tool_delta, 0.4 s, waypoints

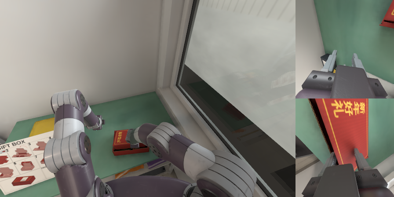R -81 760 370, -3 94 34, -8 -34 94, 59. L -354 737 504, -20 81 55, 7 57 -82, 50. Base. Camera 872, 0 69 72, 100 0 0

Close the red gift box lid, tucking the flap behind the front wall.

R500491503507500500526 L478474526518491494500 B500500500
